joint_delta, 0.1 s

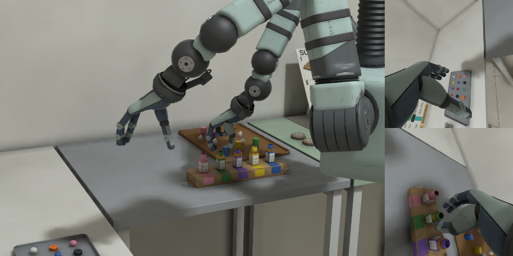R joints 146 11 17 134 24 23 9, 449 -186 893, 0 0 -100, 100 -8 0, 31, tips 13 18 105, 20 61 106, 5 61 105, -8 34 53. L joints 170 -13 -36 129 -34 -11 -11, 433 289 1053, 0 0 -100, -100 0 0, 81, tips 13 10 103, 18 -89 104, 3 -89 105, -11 -90 102. Torso joints 680. Base. Camera -109 1373 1444, 36 -89 -29, -92 -38 0

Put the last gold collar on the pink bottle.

R534531474493496466473499t500500500i500501500m500501500r500499502 L500499501499500500501500 B500500500
